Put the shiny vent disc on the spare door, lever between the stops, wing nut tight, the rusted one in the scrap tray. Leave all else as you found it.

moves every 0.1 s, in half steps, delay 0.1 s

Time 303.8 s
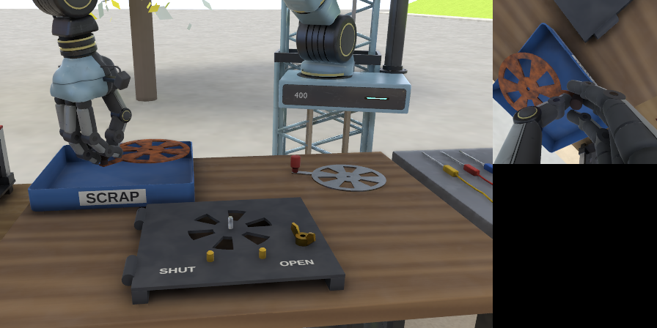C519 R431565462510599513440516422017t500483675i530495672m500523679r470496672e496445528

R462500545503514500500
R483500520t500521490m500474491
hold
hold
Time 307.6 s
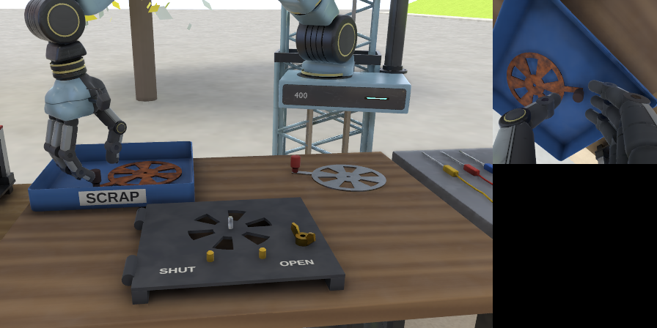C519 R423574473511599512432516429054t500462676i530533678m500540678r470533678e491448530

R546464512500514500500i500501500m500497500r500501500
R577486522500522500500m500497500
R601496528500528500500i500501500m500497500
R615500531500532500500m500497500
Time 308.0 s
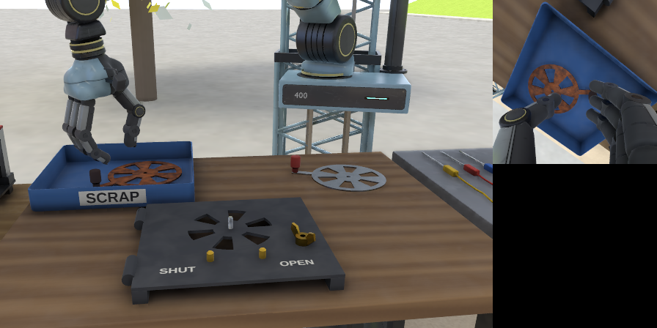C519 R435568477512599510423516438051t500463676i530534678m500537678r470534678e498439534

R620502531500536500500
R622502533500536500500
R622502533500536497500
R622502533500534497500
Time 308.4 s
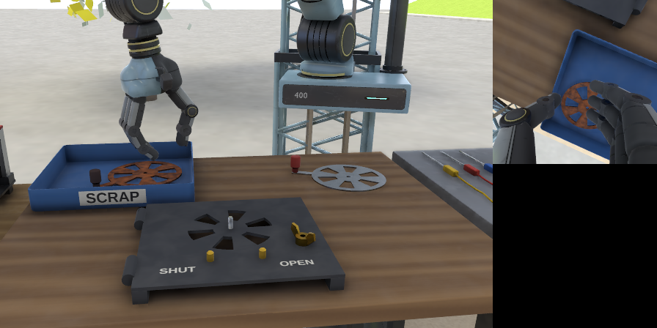C519 R460568483513599506410515459048t500463676i530534678m500535678r470534678e513427540

R620502531501534499500
R623502532501536499500
R622502533500536500500
R620502534500534500500
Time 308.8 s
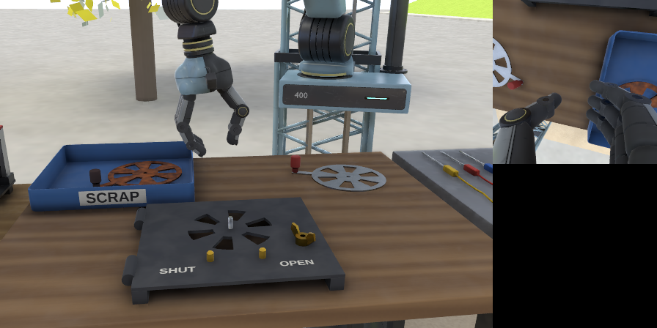C519 R485569490515599502403515483048t500463676i530534678m500535678r470534678e526418547

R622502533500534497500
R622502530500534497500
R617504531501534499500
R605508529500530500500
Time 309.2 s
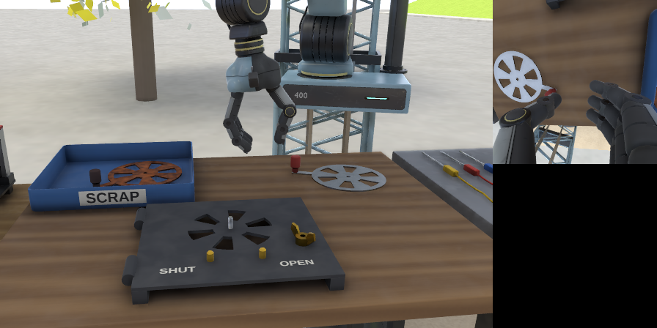C519 R510570496515599498401515508048t500463676i530534678m500535678r470534678e538411556

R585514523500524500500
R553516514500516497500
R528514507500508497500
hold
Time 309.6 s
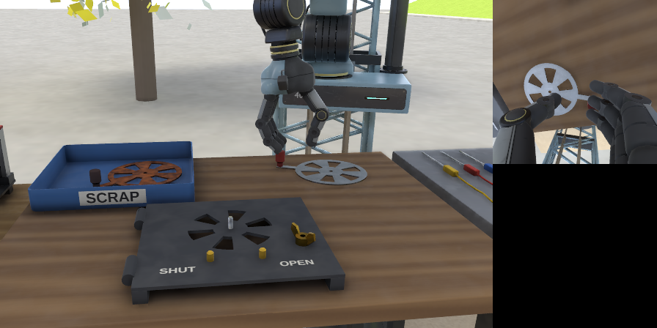C519 R526573500515599496404515523048t500463676i530534678m500535678r470534678e545408562

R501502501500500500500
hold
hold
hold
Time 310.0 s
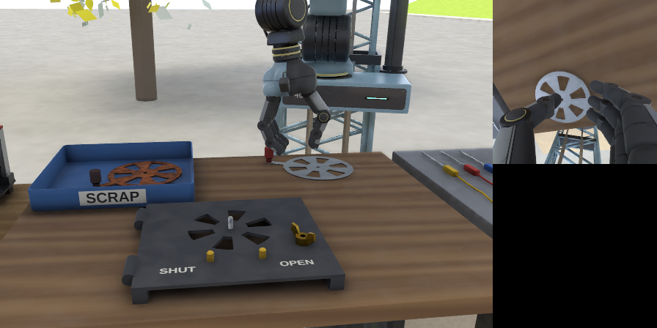C519 R527573501515599496404515524048t500463676i530534678m500535678r470534678e546409561

R493490507500502500500
R484482518
R464484538501504499500
R452496551501506499500
R457508545500508500500
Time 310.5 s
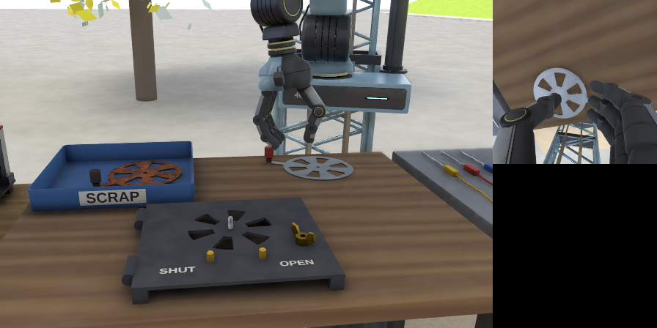C519 R523571505515599496405515525048t500463676i530534678m500535678r470534678e545407565

R472514531
R487512515500502500500
hold
hold
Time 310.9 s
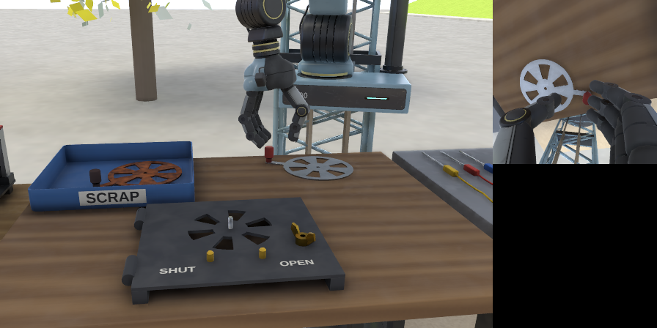C519 R516573511515599495406516529048t500463676i530534678m500535678r470534678e542407566

hold
hold
hold
R494500508
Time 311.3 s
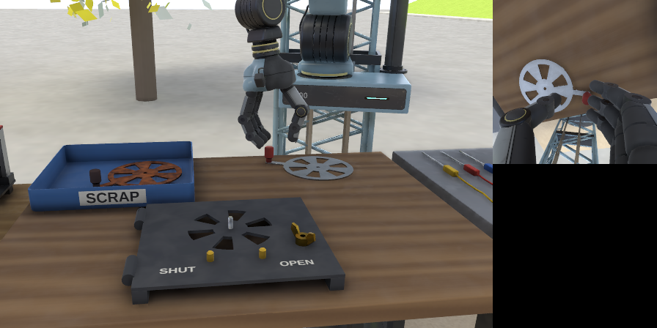C519 R516573512515599495406516529048t500463676i530534678m500535678r470534678e542407566

R488500516
R480502523
R479508524
R485522516
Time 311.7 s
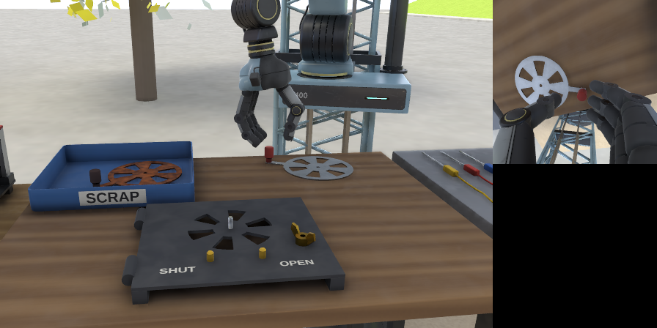C519 R513573515515599495406516529048t500463676i530534678m500535678r470534678e542407567

R493534507
R499534501
R500524500
R501512501
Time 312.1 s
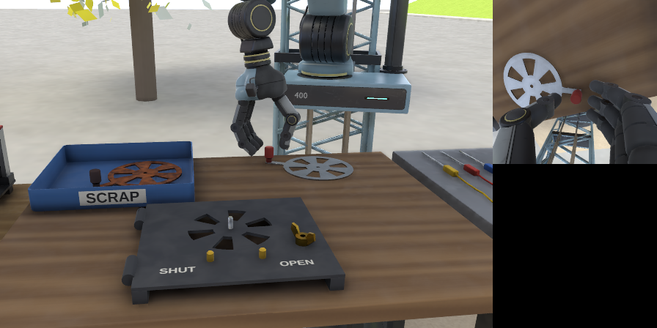C519 R512579516515599495406516529048t500463676i530534678m500535678r470534678e538409562

hold
hold
hold
R500506500t500504500i500496500m500496500r500496500
R500512500503500500500t500505500i500495500m500494500r500495500
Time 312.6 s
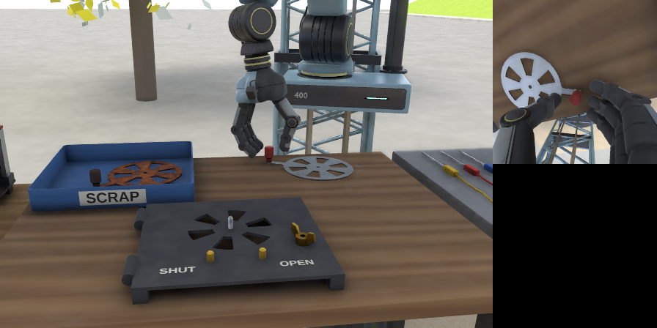C519 R512580517515599495406516529048t500463676i530534678m500534678r470534678e537410561

R500516500t500505500i500495500r500495500
R500516500t500505500i500495500m500494500r500495500
R500510500t500505500i500495500m500494500r500495500
Rt500505500i500495500m500494500r500495500
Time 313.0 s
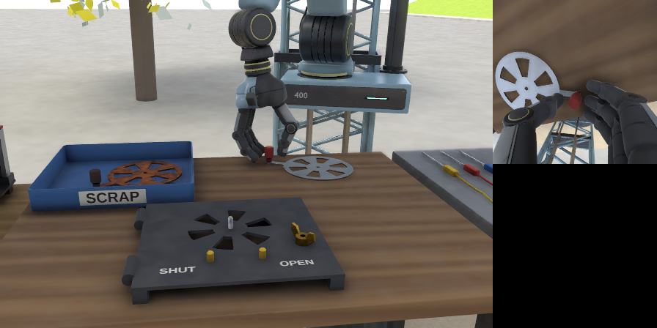C519 R512584517515599496406516529035t500469676i530528678m500527678r470528678e536411558

R500500500t500505500i500495500m500494500r500495500
Rt500505500i500495500m500494500r500495500
Rt500505500i500495500m500494500r500495500
Rt500505500i500495500m500499500r500495500
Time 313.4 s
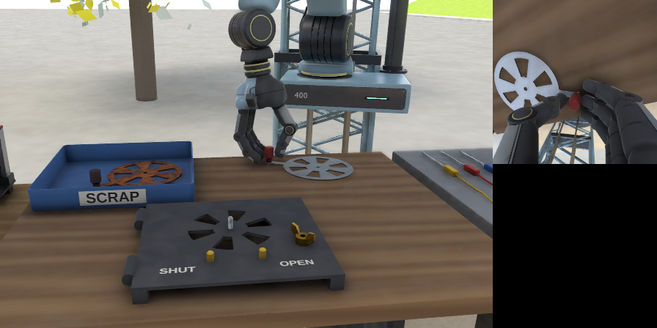C519 R512584517515599496406516529023t500475676i530522678m500521679r470522678e535411557

Rt500505500i500495500r500495500
Rt500499500i500495500r500495500
Rt500499500i500495500m500500499r500495500
Ri500495500r500495500
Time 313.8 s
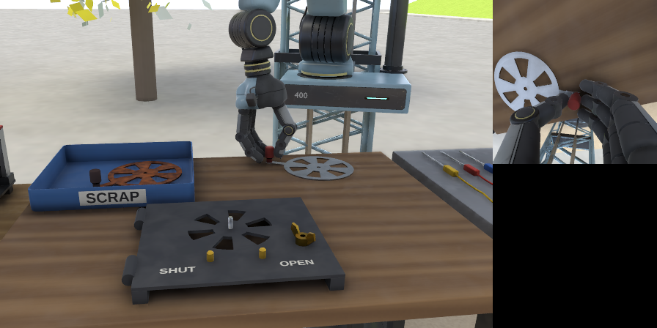C519 R512584517515599496406516529021t500477676i530516678m500521679r470516678e536411557

Ri500495500r500495500
Ri500494500r500495500
Ri500494500r500495500
R501500499t500506498i500498499m500497499r500498499
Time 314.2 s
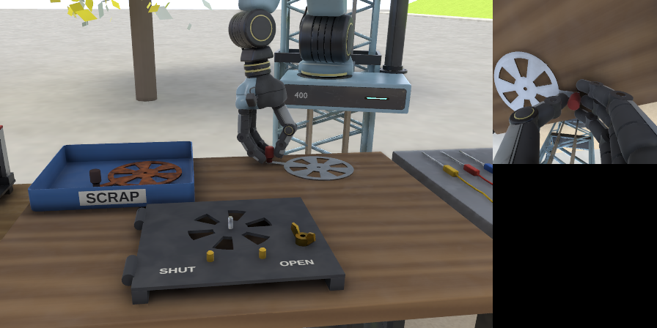C519 R512584517515599496406516529022t500476676i530510678m500521678r470510678e536411557

Rt500517494i500494497m500491498r500493497
Rt500526489i500489494m500486495r500489494
Rt500526488i500489494m500484494r500489494
R500498500t500523489i500492496m500481493r500492496
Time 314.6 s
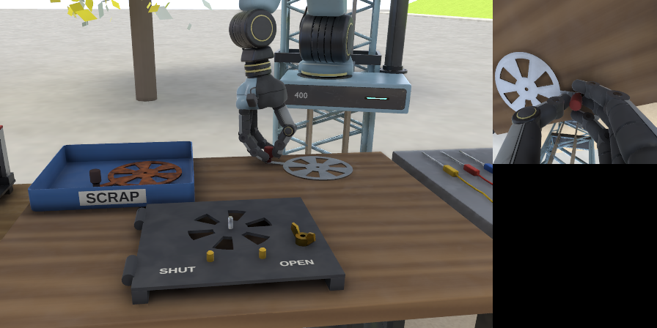C519 R512584516515599496406515529017t500483675i530501674m500523678r470501674e536411557

R501498499t500521490i500496499m500478493r500496499
R503498500499500499500m500476492
hold
Rr500499500
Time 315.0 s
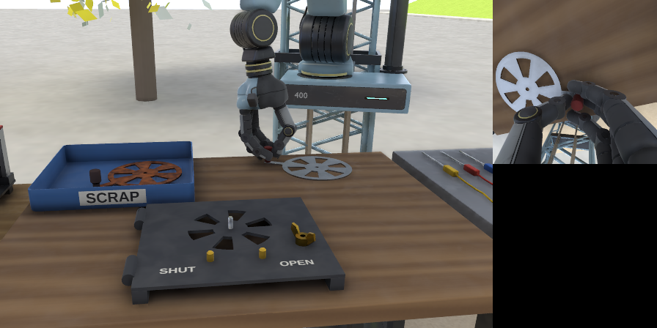C519 R513584516514599496406515529016t500484674i530496672m500524678r470496672e536411557

R501498499
hold
R500490500
R500478500
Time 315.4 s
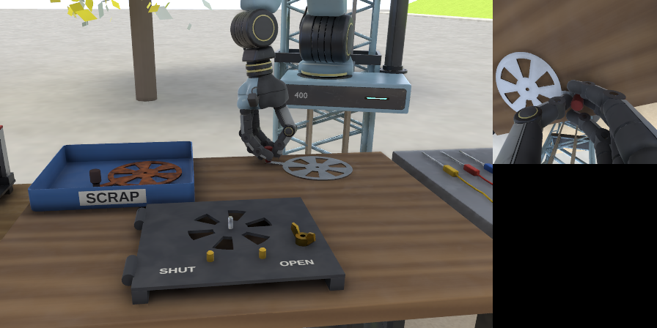C519 R513584516515599496406515529016t500484674i530495672m500524678r470495672e536411557

R500456500
R500440500
R500430500
R500432500i500499500m500475492
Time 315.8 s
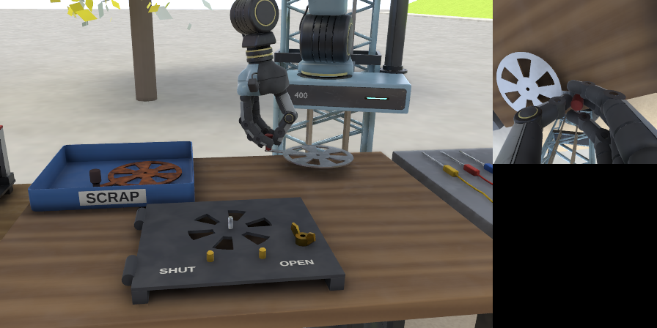C519 R513574516514599496406515529016t500484675i530495672m500524678r470495672e540408565

R500448500
R500468500
R499486499
hold
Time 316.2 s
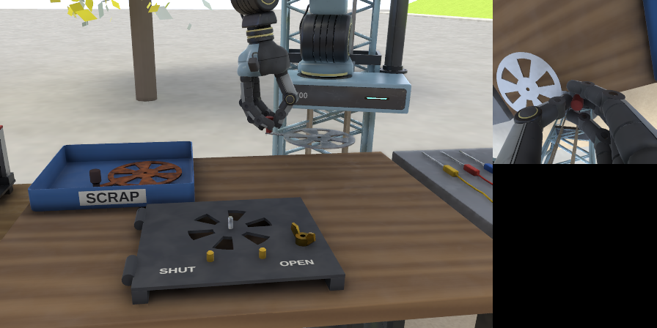C519 R513565516514599496406515529016t500484675i530495672m500524678r470495672e545405575

R499498501
hold
hold
hold
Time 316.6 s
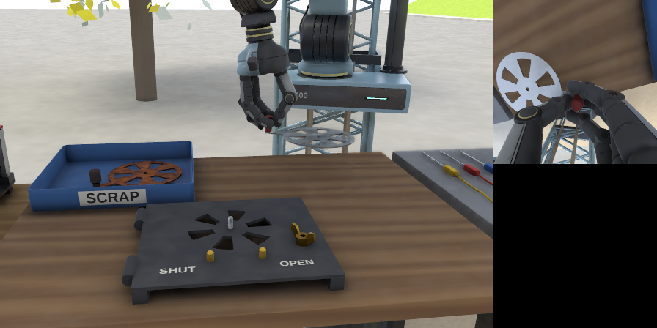C519 R513565516514599496406515529016t500484675i530495672m500524678r470495672e545405575

R498498486500494497500
R490496468499486496500
R479496435499474499500t500520491m500474491r500499500
R471496408499462499500
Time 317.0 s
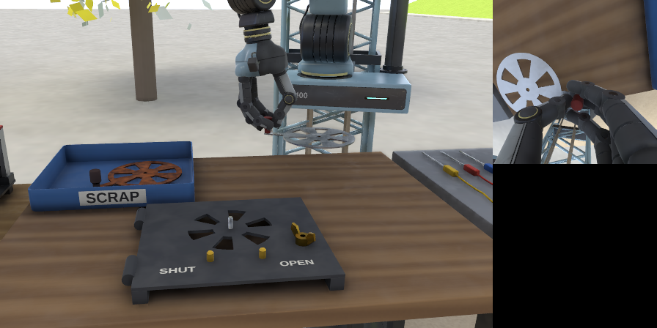C519 R511565512516599497404516523016t500484675i530495672m500524678r470495672e544405573

R468496375499450499500e465532408
R463496355500440497500e458542397
R464494344499434499500e459552392
R468494340497434497500e461558395
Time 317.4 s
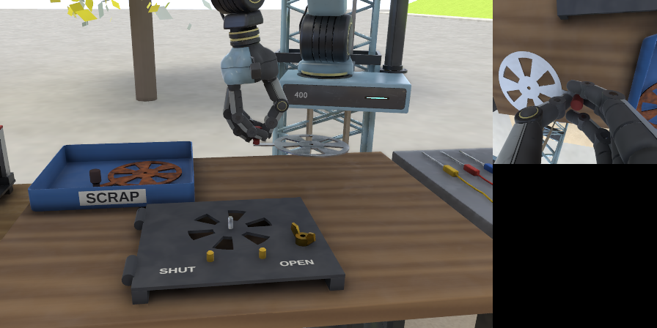C519 R504564486515599503402516485017t500484675i530495672m500524678r470494672e538412555

R475494342497434497500e464562401
R478496345497434497500e467568403
R481496348499432499500e469572406
R486494351497432500500t500521490i500499500m500473491r500499500e469576409
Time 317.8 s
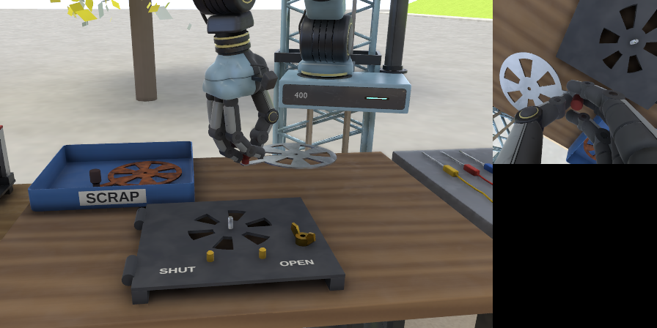C519 R499563453513599510421516442017t500484675i530495672m500524678r470494672e531425533

R489494354497434500500e473582414
R493494358499434499500e477588415
R495494367499436499500e483592418
R498496375499438499500e487594423
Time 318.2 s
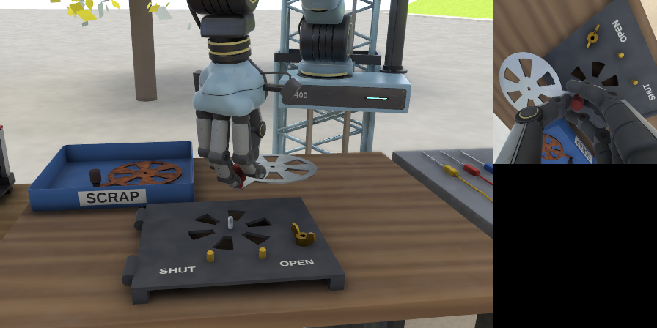C519 R497562423507599515457516411017t500484675i530494672m500524679r470493672e526442514

R500496387497442500500i500499500m500472490e492594429
R501500394499444501500e496598433
R500508411500452500500e499598442
R501516429500460500500e501588450
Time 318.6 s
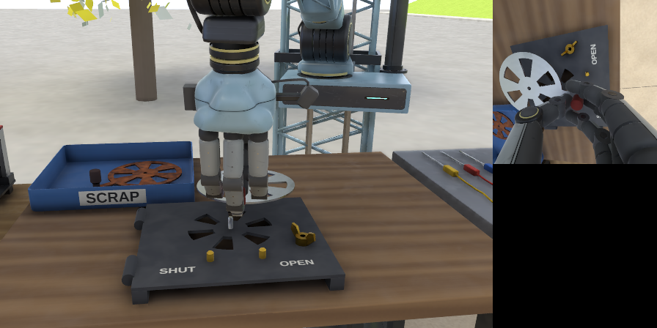C519 R497562400501599516497516401016t500484675i530493672m500524679r470493672e524462499

R499520455500474500500e502566466
R501514477500486500500e502538482
R500508492500494500500e502516493
Re501504499
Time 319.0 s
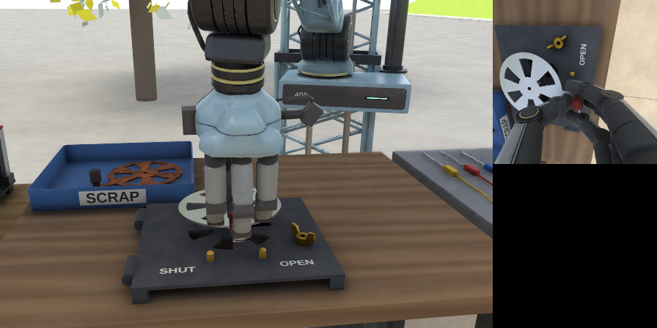C519 R497566391499599515514515402017t500484675i530493672m500524679r470493672e524476491

R500498500501500501500
hold
hold
hold
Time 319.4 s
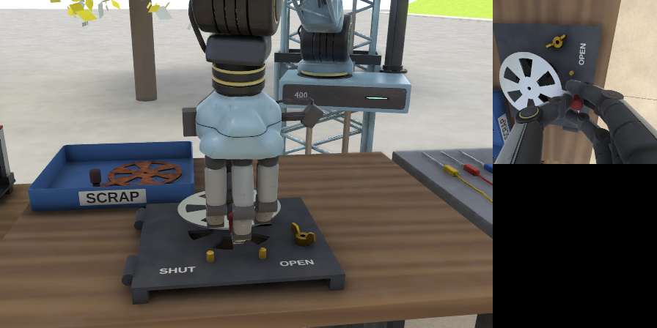C519 R497567391498599515514515402017t500484675i530493672m500524679r470493672e524476491

hold
R501504501504500502500
R501510501506500503500
R503518500507500502500
